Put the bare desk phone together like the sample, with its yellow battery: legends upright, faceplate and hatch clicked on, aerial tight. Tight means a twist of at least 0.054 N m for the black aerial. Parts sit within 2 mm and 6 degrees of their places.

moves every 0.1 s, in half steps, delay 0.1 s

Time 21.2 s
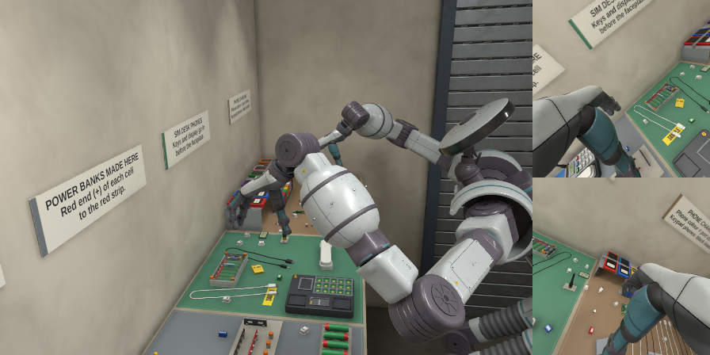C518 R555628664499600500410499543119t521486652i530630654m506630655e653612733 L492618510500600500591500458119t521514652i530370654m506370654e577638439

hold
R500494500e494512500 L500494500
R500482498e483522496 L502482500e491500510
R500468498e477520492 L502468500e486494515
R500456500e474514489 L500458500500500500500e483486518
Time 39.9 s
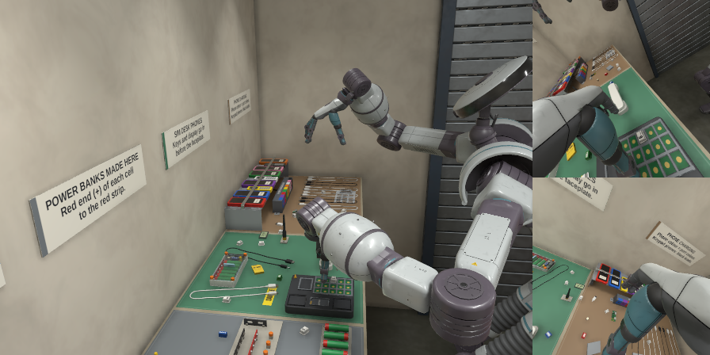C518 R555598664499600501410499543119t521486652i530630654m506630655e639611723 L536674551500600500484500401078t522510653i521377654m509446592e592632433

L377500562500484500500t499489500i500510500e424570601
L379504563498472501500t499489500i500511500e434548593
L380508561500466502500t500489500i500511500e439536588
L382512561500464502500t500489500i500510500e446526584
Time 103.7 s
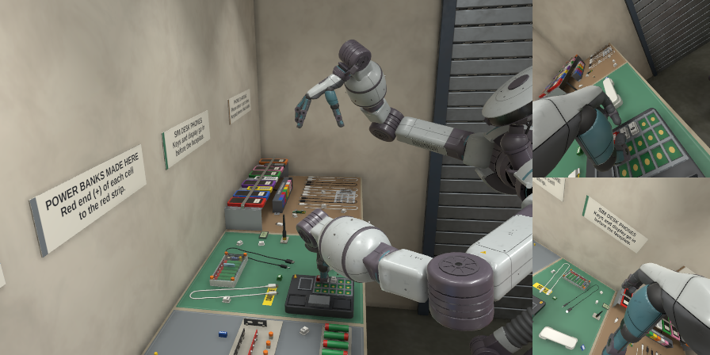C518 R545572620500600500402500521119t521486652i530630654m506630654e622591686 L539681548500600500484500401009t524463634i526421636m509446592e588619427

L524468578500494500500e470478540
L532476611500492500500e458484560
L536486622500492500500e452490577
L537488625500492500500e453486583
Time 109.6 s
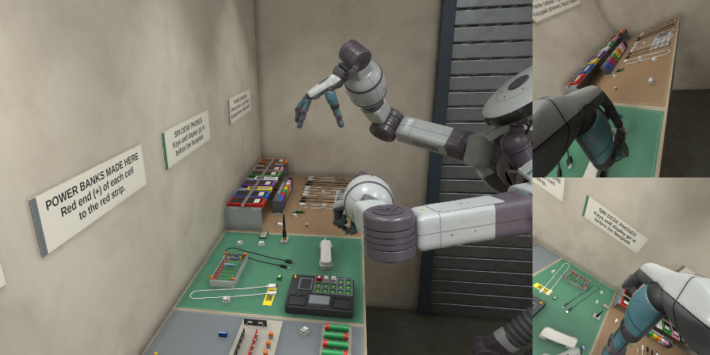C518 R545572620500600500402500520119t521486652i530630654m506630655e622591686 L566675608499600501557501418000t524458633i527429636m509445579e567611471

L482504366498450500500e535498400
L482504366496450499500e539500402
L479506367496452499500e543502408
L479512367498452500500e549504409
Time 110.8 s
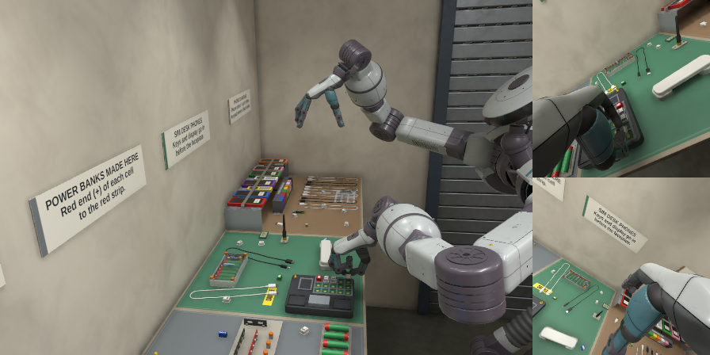C518 R545572620500600500402500521119t521486652i530630654m506630655e622591686 L556680543500600500599500487001t524458633i527429636m509445579e590613424

hold
L501510502500502500500
L501520504
L501522502500502500500
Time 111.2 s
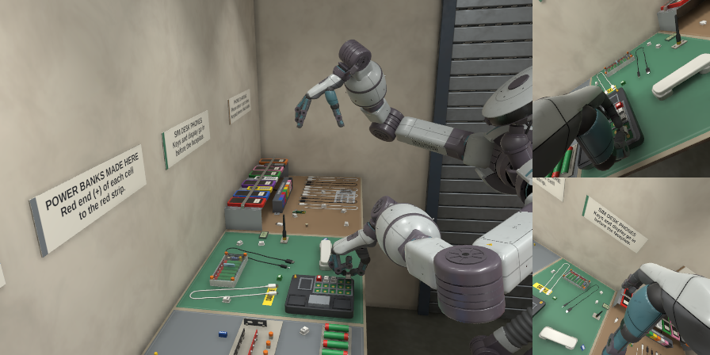C518 R545572620500600500402500521119t521486652i530630654m506630654e622591686 L556681543500600500599500486001t525458633i527430636m509444578e590614424

L500518502
L500512500
L500508500
hold
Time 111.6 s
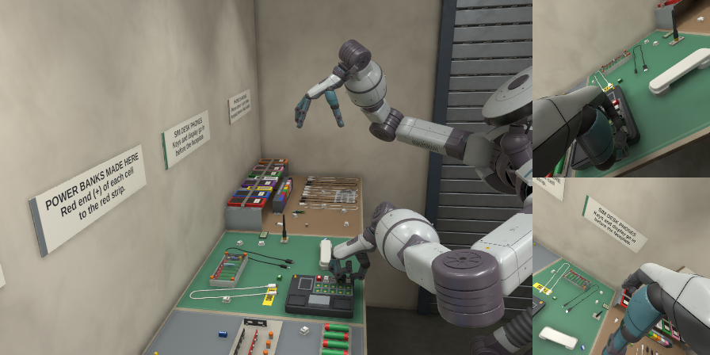C518 R545572620500600500402500521119t521486652i530630654m506630655e622591686 L556684543500600500599500485001t525458633i527430636m509444578e590616424

L500502500
hold
hold
Lt500498500i500502499
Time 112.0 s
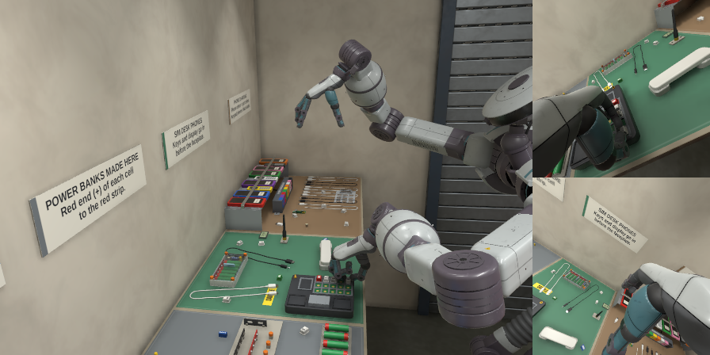C518 R545572620500600500402500521119t521486652i530630654m506630654e622591686 L556685543500600500599500485001t525459633i527430636m509444578e590616424

Lt500499500i500500501
Lt500501500i500499500
hold
Lt500502500i500498500
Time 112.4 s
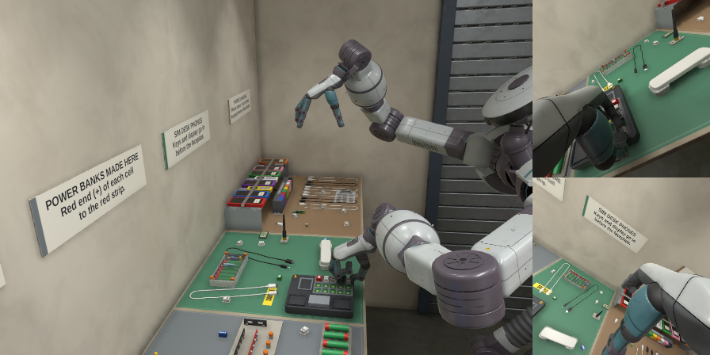C518 R545572620500600500402500521119t521486652i530630654m506630654e622591686 L556685543500600500599500485001t524459633i527430636m509444578e590616424

Lt500502500
Lt500504500i499494500
Lt500503500i499494500
Lt500501500i499493500
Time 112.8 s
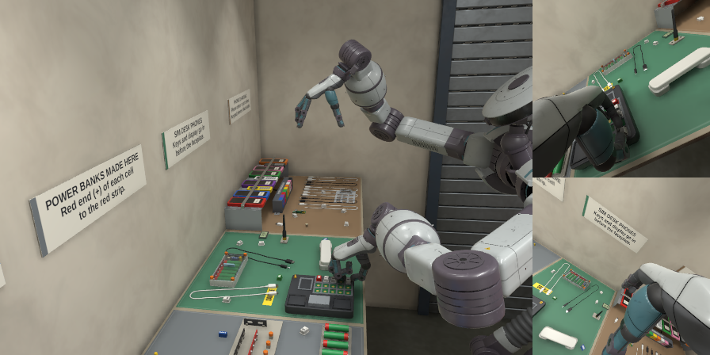C518 R545572620500600500402500521119t521486652i530630654m506630655e622591686 L556685543500600500599500485004t524461633i527428636m509444578e590616424

hold
L498496500i499495501
L498486500
L490474508e492480508
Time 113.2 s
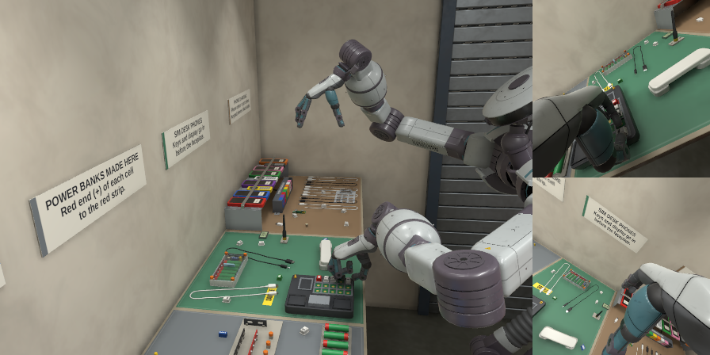C518 R545572620500600500402500521119t521486652i530630654m506630654e622591686 L557684543499600500599501485008t524462633i526423635m509444578e590616424

L477462525t500499500m500501506
L456462551i500501500m500501507
L431470580m500500507e446486577
L414480596i500502500m499500508e439488596
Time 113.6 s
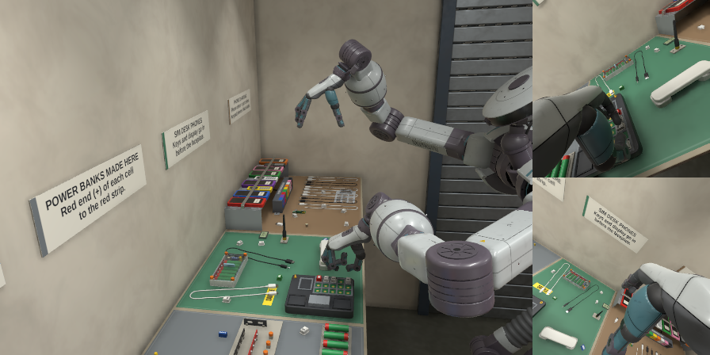C518 R546571620500600500402500521119t521486652i530630654m506630654e622591686 L550676551500600500599500485008t524462633i526421636m509445584e582611435

L410484604m499500507e442490603
L413488602500498500500m500501506e449496607
L413492602501496502500m500500502e455502608
L413498602501494502500m500500501e460502610
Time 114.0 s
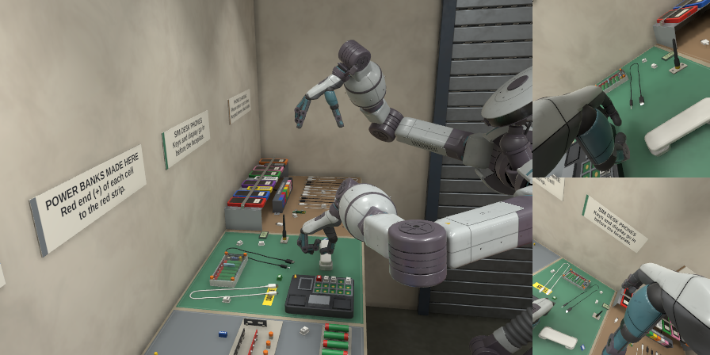C518 R545572620500600500402500521119t521486652i530630654m506630655e622591686 L533674571501600499599499486007t524461633i526423636m508446591e573610452

L413504602501492502500m500500501e467508617
L409500603501490504500e474504623
L411506602501490504500e479506625
L411512600501490502500e485512626
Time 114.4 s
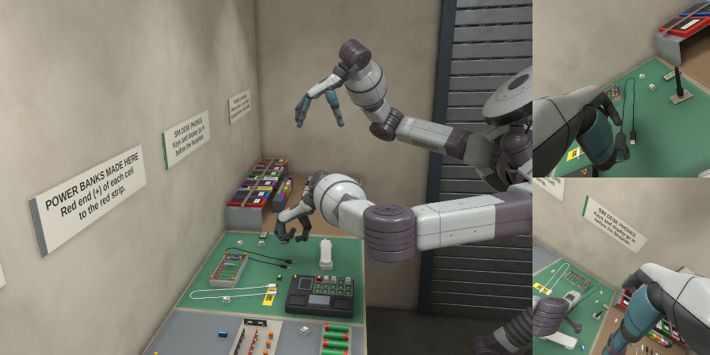C518 R545572620500600500402500521119t521486652i530630654m506630655e622590686 L511673596501600499600499492006t524461633i526423636m509446593e565611485

L411518600501490502500e494516632
L419526593501492504500e503518629
L430536582501494504500e510522616
L446542561501494504500e513526596
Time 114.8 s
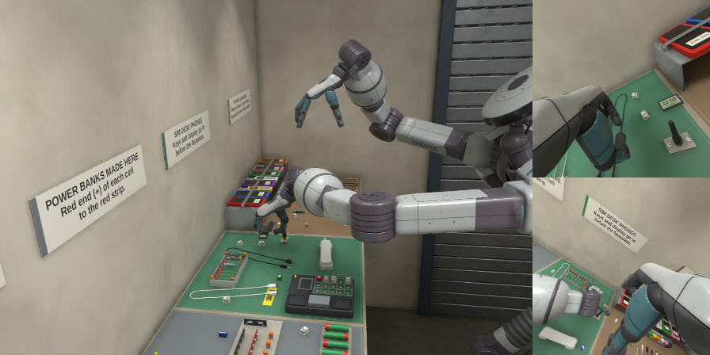C518 R545572620500600500402500521119t521486652i530630654m506630654e622590686 L495677615502600500600498498006t524461633i526423636m509446593e565613507

L461536542
L476520523501498504500
L490512508501498504500
hold
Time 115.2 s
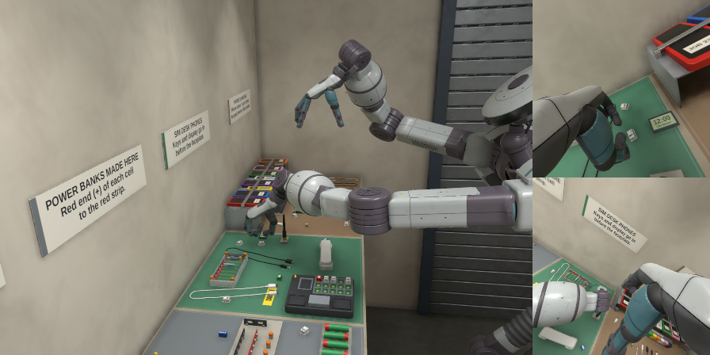C518 R545572620500600500402500521119t521486652i530630654m506630654e622590686 L486684625501600499600499501006t524461633i526423636m509446593e568617524

hold
hold
L503516505t500502500i500498499
L506530510
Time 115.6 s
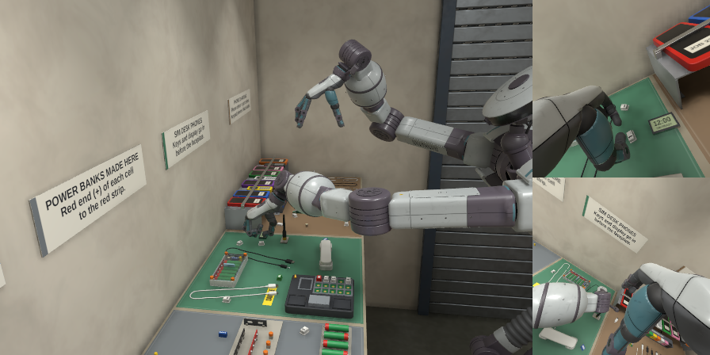C518 R545572620500600500402500520119t521486652i530630654m506630654e622590686 L486684625500600500600500502006t524461633i526423636m509446593e568618524

L504534509
L501526502i500499500
L500522500
L500514500
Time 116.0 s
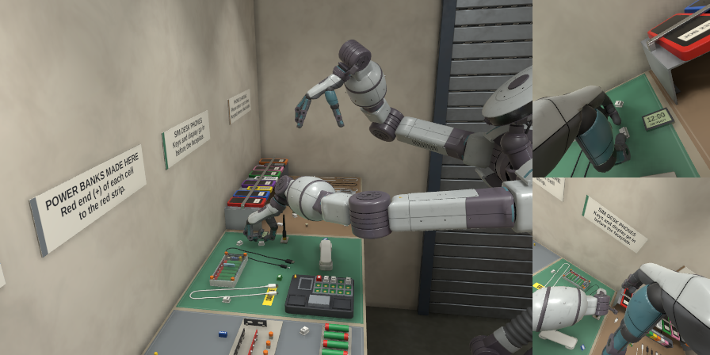C518 R545572620500600500402500521119t521486652i530630654m506630655e622590686 L487690627500600500600500502009t524463633i526421635m509446593e569621526

L500506500
hold
hold
hold
hold
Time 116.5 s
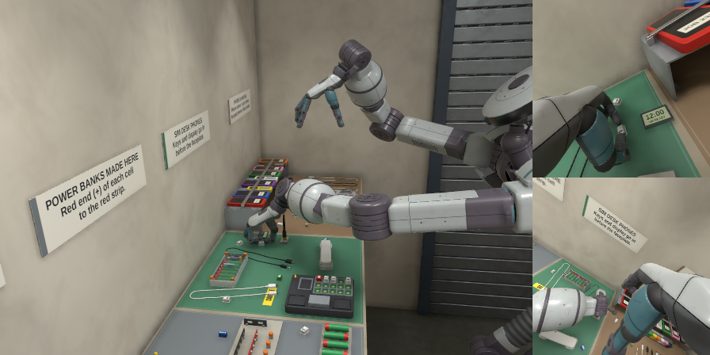C518 R545572620500600500402500521119t521486652i530630654m506630654e622590686 L487692627500600500600500502010t524463633i526421635m509446593e569623526

hold
L500498500
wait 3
Lt500496500i500503500
Lt500495500i500504500
Lt500495500i500505500
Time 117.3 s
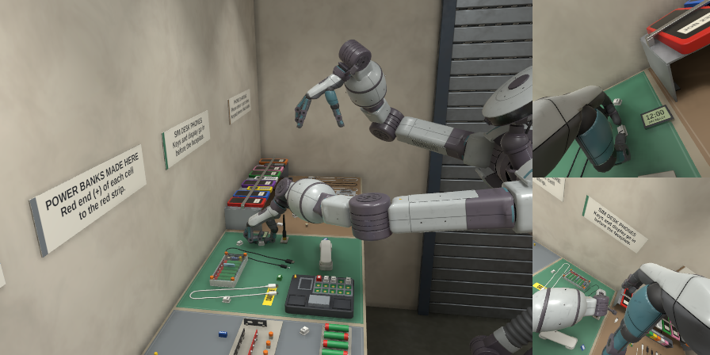C518 R545572620500600500402500521119t521486652i530630654m506630655e622590686 L487692627500600500600500502007t524462633i526422635m509446593e569623526

Lt500497500i501505500
Lt500502500i500501500
Lt500500499i500502499m500500498
Lt500497498i500503498m500501496
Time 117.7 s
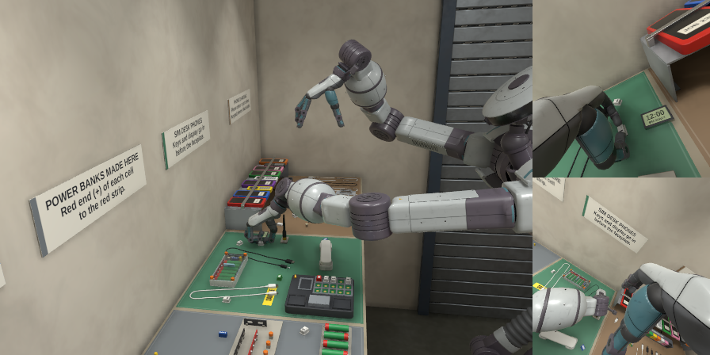C518 R545572620500600500402500521119t521486652i530630654m506630655e622590686 L487692627500600500600500502004t524460634i527425636m509446593e569622526

hold
Lt501495498i501504498m500500496
Lm500500496
Lm500500496
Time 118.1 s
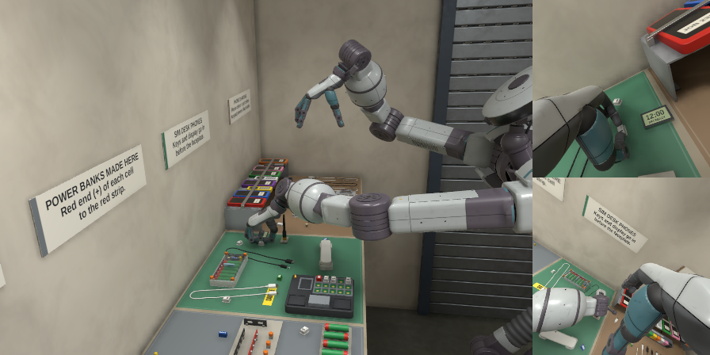C518 R545572620500600500402500521119t521486652i530630654m506630654e622590686 L487692627500600500600500502004t524460633i527425635m509447589e569623526

Lm500500496
hold
L500494500m500500496
L500482500
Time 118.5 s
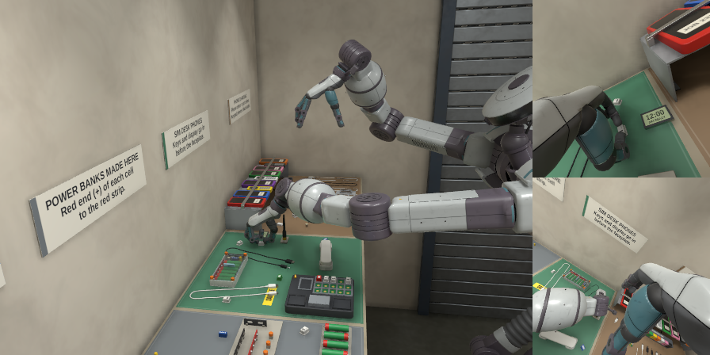C518 R545572620500600500402500521119t521486652i530630654m506630655e622590686 L487692627500600500600500502004t524460633i527425635m509446584e569623526

L504468493500504500500m500500497e492476482
L514454477500512500500m500499498
L525450450500524500500
L540452423500540498500
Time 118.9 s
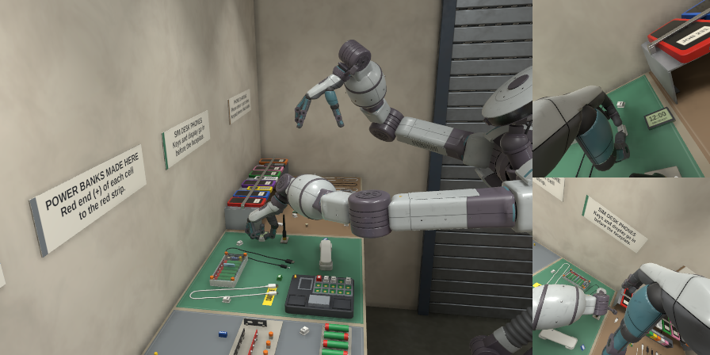C518 R545572620500600500402500521119t521486652i530630654m506630654e622591686 L488686625499600500600501498004t524460633i527425635m509446580e567618521

L549460403500550498500m500499499e490476339
L556470390500558498500e504482326
L561480385501562496500e515490331
L564492384501564496500e528496338
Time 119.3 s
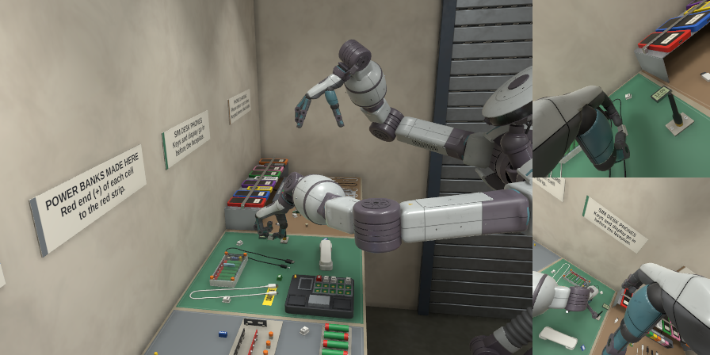C518 R545572620500600500402500520119t521486652i530630654m506630655e622591686 L500676602498600500591502458005t524460633i527425635m509445579e566613479

L564494382501564496500
L563496380501564496500
L563500380499566496500
L562498382499566496500
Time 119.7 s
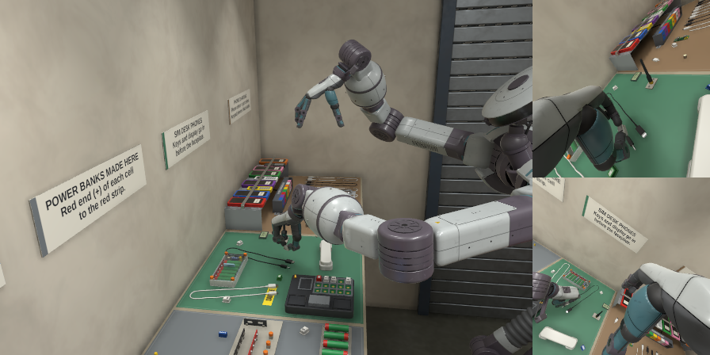C518 R545572620500600500402500521119t521486652i530630654m506630655e622591686 L512675580498600500566501425005t524460633i527425635m509445579e573613454

L564498384501564496500e559506395
L564502384501564494500
L559506387499562496500
L554518398499556496500
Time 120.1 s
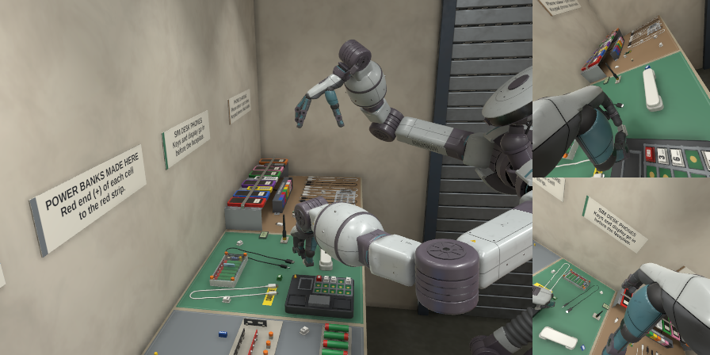C518 R545572620500600500402500520119t521486652i530630654m506630654e622591686 L525675555498600500523501403005t524460633i527425635m509445579e585615431

L543524416499546496500
L532522438499534496500e526508471
L520516460499524496500
L511510482
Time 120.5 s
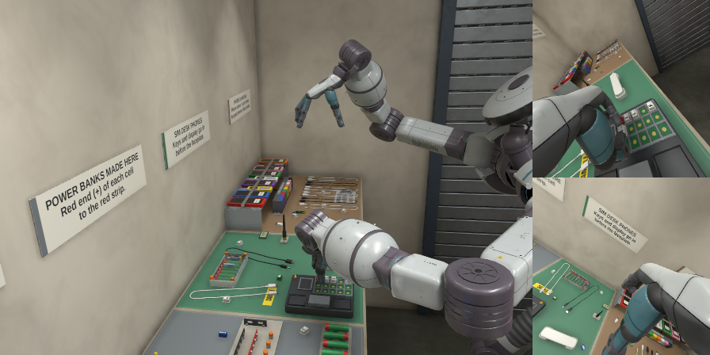C518 R545572620500600500402500520119t521486652i530630654m506630655e622591686 L535678536499600501489500401005t524460633i527425635m509445579e594619420

L503506495
hold
hold
L497510495
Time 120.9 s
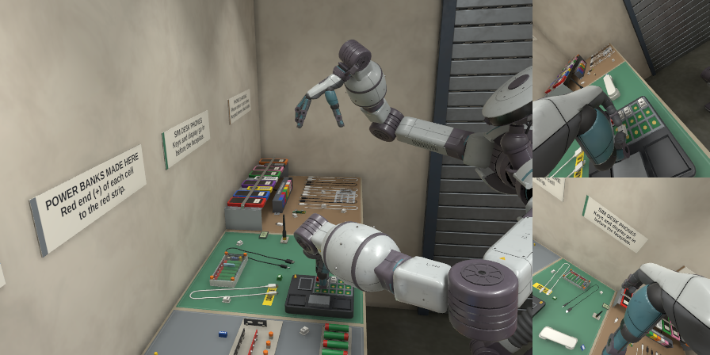C518 R545572620500600500402500521119t521486652i530630654m506630655e622590686 L537680534500600500484500401005t524460633i527425635m509445579e595619419

L496520493500502500500
L497522495
L498516500
L500512502
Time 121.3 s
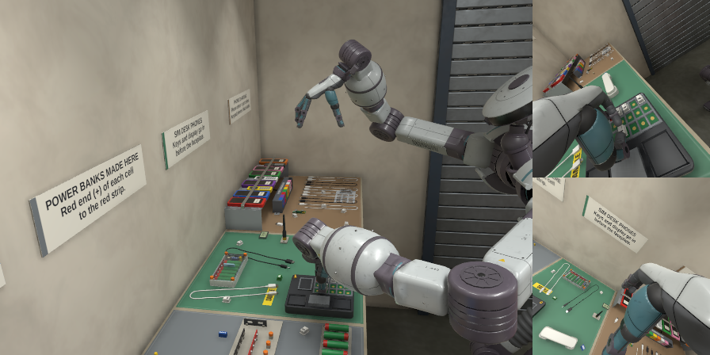C518 R545572620500600500402500521119t521486652i530630654m506630654e622590686 L536683533500600500483500401005t524460633i527425635m509445579e595621419

L500508500
L500504500
L500502500
hold
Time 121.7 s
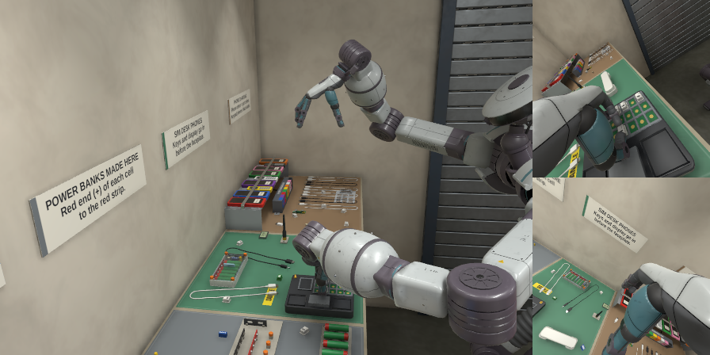C518 R545572620500600500402500521119t521486652i530630654m506630655e622590686 L536685533500600500483500401005t524460633i527425635m509445579e595621420

hold
Lt500497499i500503499
Lt500499500i500501500
Lt500501500i500499500
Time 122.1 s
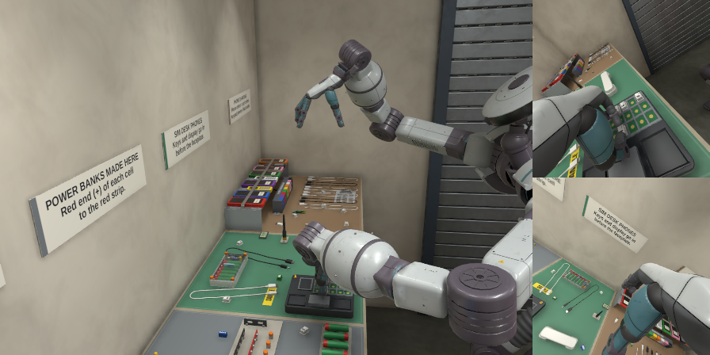C518 R545572620500600500402500521119t521486652i530630654m506630655e622590686 L536685533500600500483500401005t524460633i527425635m509445579e595622420

hold
Lt500502500i500498500
Lt500502500i500497500m500501502
Lt500502500i499497500m500501507
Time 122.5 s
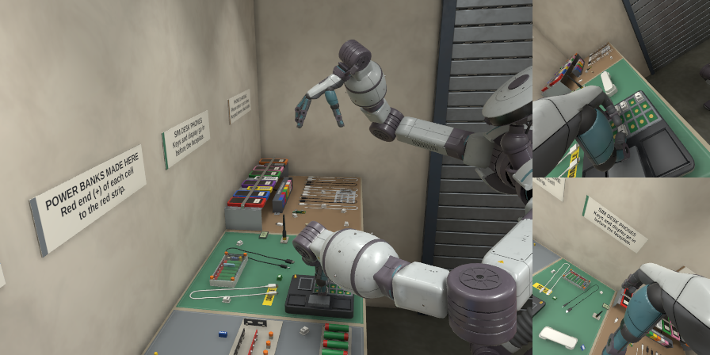C518 R545572620500600500402500521119t521486652i530630654m506630655e622590686 L536685533500600500483500401006t524461633i527424635m509444579e595622420

Lm500500507
L500498500m500500508
L500488500m500500507
L496476499500498500500m500500506
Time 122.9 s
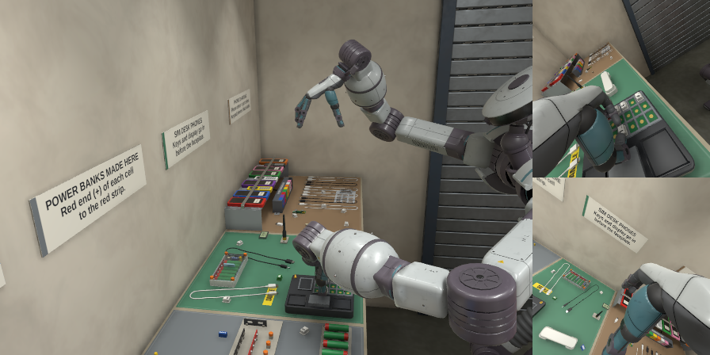C518 R545572620500600500402500521119t521486652i530630654m506630655e622590686 L536685533500600500483500401009t524463633i526421635m509445586e595622420

L480468499500488500500m500500504
L455468499500474500500e493480504
L416476498500454500500e487480511
L383486498500438502500e481484520
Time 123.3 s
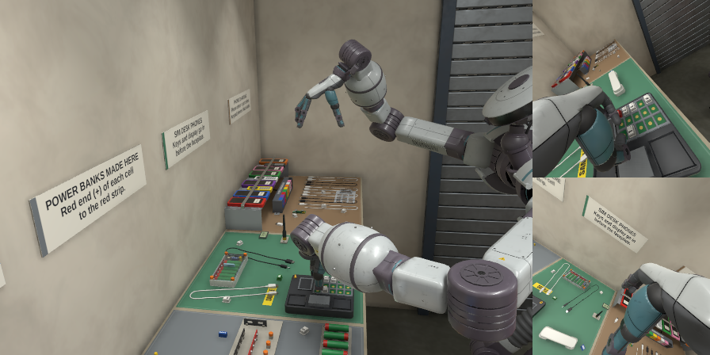C518 R545572620500600500402500521119t521486652i530630654m506630655e622591686 L531679533500600500493500400009t524463633i526421635m509446592e594619420

L371496497500430502500e475482527
L369498496500428502500e474482531
L371498497500428502500e470484538
L370500499499428504500e466484547
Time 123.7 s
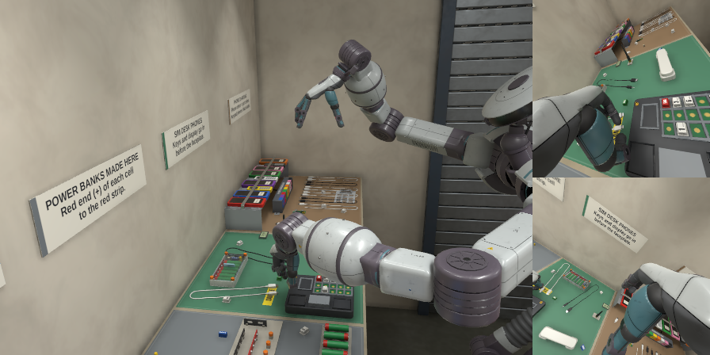C518 R545572620500600500402500521119t521486652i530630654m506630655e622591686 L504677532501600500541499409009t524463633i526421635m509446593e589615426

L370506499499428504500e458486560
L371510497499428504500e456490569
L386522496497436503500e459498572
L403530499497446505500e461504573
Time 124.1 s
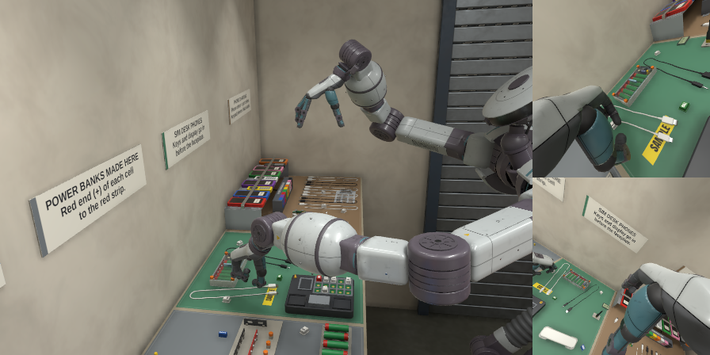C518 R545572620500600500402500521119t521486652i530630654m506630655e622591686 L476678532502600501582499443009t524463633i526421635m509446593e580612439

L430532499497460505500
L455526499499474504500
L478516499499488504500
hold
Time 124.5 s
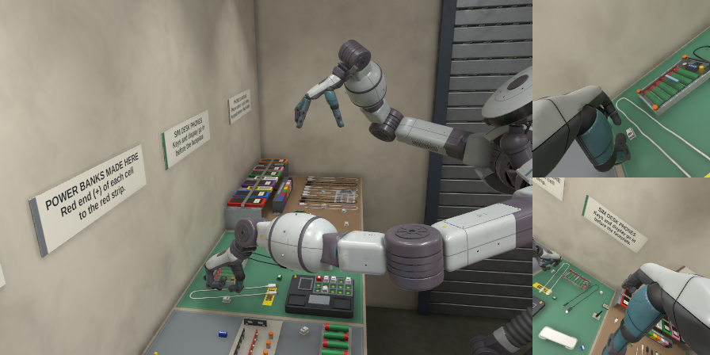C518 R545572620500600500402500521119t521486652i530630654m506630655e622591686 L460683532501600501596499471009t524463633i526421635m509446593e573614452

hold
hold
L504516509500498500500
L508530516
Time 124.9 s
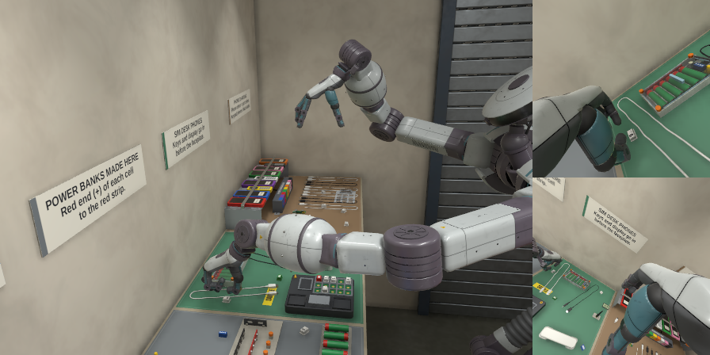C518 R545572620500600500402500521119t521486652i530630654m506630655e622591686 L459684531500600500596500472009t524463633i526421635m509446593e573614453

L507536512
L501530502
L500520500
L500512500
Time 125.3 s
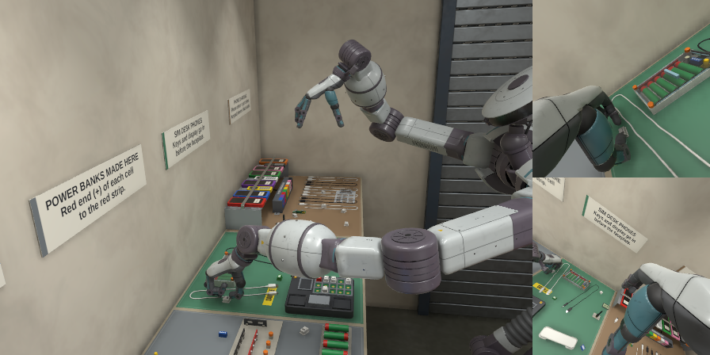C518 R545572620500600500402500521119t521486652i530630654m506630654e622591686 L460691534500600500596500473009t524463633i526421635m509446593e573618454

hold
hold
hold
Lt500497500i501503500
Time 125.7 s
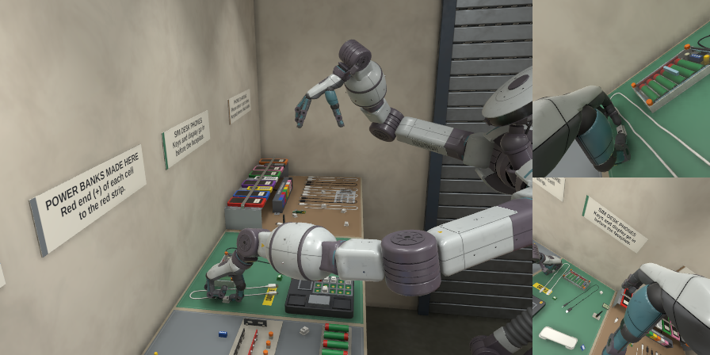C518 R545572620500600500402500521119t521486652i530630654m506630654e622591686 L460692534500600500596500473009t524463633i526421635m509446593e573619454

Lt500495500i501505500
hold
Lt500497500i500505500
Lt500501499i500501499
Lt500499498i500503498m500500497
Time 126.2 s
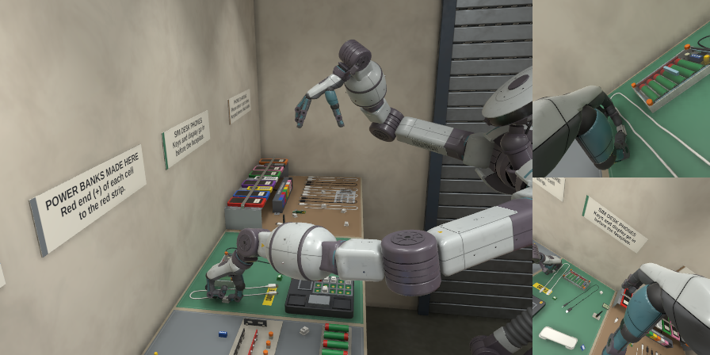C518 R545572620500600500402500521119t521486652i530630654m506630655e622591686 L460692534500600500596500473004t524460634i527425636m509446593e573618454

Lt501497498m500501496
Lt501495499i501504499
Lm500500496
Lm500500496
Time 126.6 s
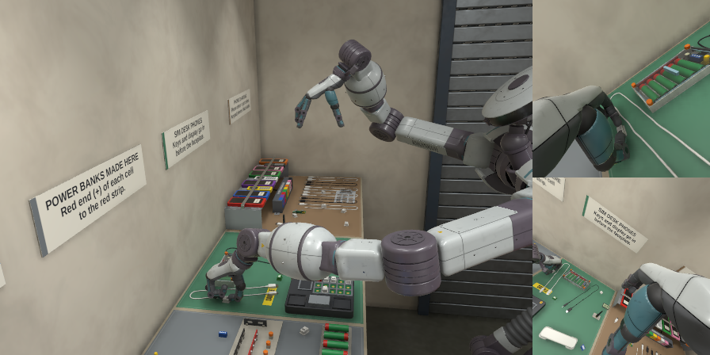C518 R545572620500600500402500521119t521486652i530630654m506630655e622591686 L460692534500600500596500473004t524460633i527425635m509446589e573619454

L500502500t500496498m500500496
Lm500500496
hold
Li500504498m500500496
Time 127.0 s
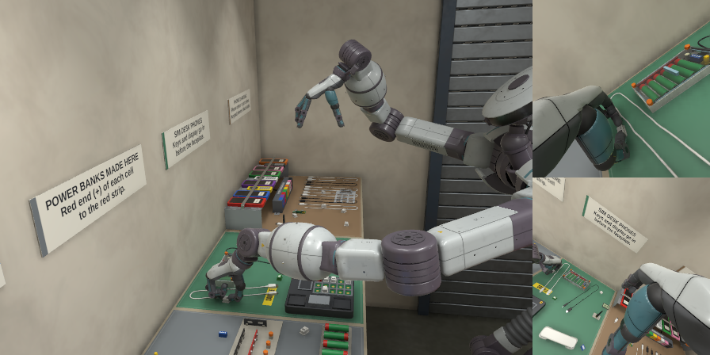C518 R545572620500600500402500521119t521486652i530630654m506630655e622591686 L460692534500600500596500473004t524460633i527425636m509446585e573619454

L500500500
L500490500m500499497e498486500
L502476500
L518458502500508500500
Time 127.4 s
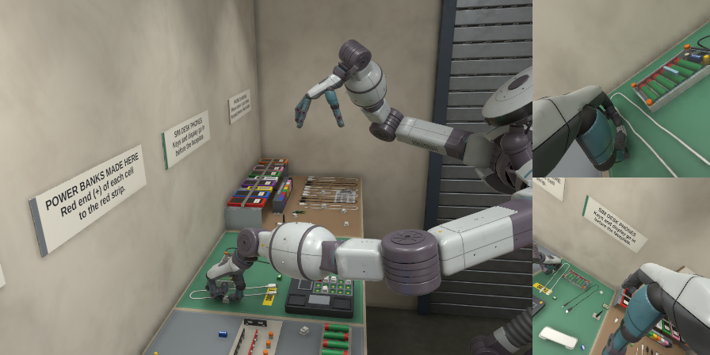C518 R545572620500600500402500521119t521486652i530630654m506630655e622591686 L461692534500600500596500473004t524460633i527425635m509446581e573617454

L542450506498520500500m500499499
L576448511500536500500
L608454514500550500500e537480425
L626468515500558498500e542486424
